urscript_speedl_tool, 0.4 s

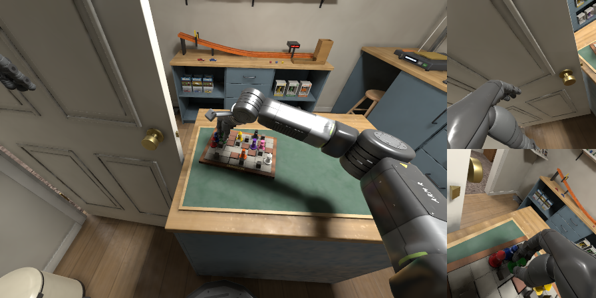R 5 417 493, -8 100 2, -36 -4 93, 4, tips 14 36 125, 25 55 126, 6 56 125, -10 43 56, -22 42 51. L -372 141 257, 0 100 0, 14 0 -99, 96, tips 15 12 123, 21 -106 124, 4 -106 125, -13 -107 122, -28 -104 102. Base. Camera 1331, 1 70 71, 100 -1 0

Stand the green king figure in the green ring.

speedl(in_tool([0.000, -0.001, -0.002, 0.00, 0.00, 0.02]), a=5) # right
rq_move(238) # right
set_thumb([-0.008, -0.036, 0.011]) # right
set_index([0.007, 0.028, 0.009]) # right
set_middle([0.000, 0.013, 0.006]) # right
set_ring([0.000, 0.000, 0.000]) # right
set_little([0.000, 0.000, 0.000]) # right
speedl(in_tool([0.000, 0.000, 0.000, 0.00, 0.00, 0.00]), a=5) # left
rq_move(0) # left
set_thumb([0.000, 0.000, 0.000]) # left
set_index([0.000, 0.000, 0.000]) # left
set_middle([0.000, 0.000, 0.000]) # left
set_ring([0.000, 0.000, 0.000]) # left
set_little([0.000, 0.000, 0.000]) # left
set_base([0.000, 0.000, 0.000])
